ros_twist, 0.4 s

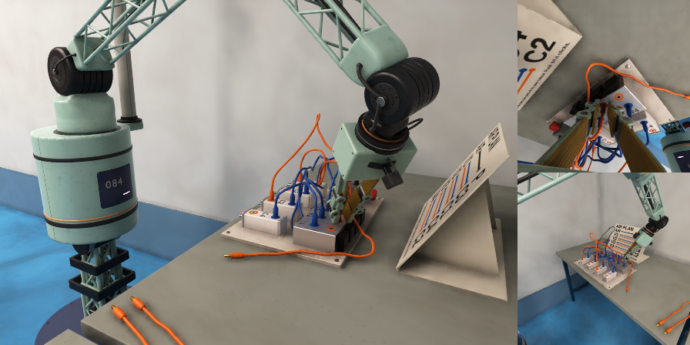R 858 30 885, -35 42 -84, -75 -66 -1, 21. Base. Camera 1077 -735 1208, -48 83 -29, 87 50 0

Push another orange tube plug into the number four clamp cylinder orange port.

twist: {linear: {x: 0.012, y: -0.014, z: 0.032}, angular: {x: 0.00, y: 0.00, z: 0.00}}
gripper: {position: 0.020}
cmd_vel: {linear: {x: 0.000, y: 0.000}, angular: {z: 0.000}}
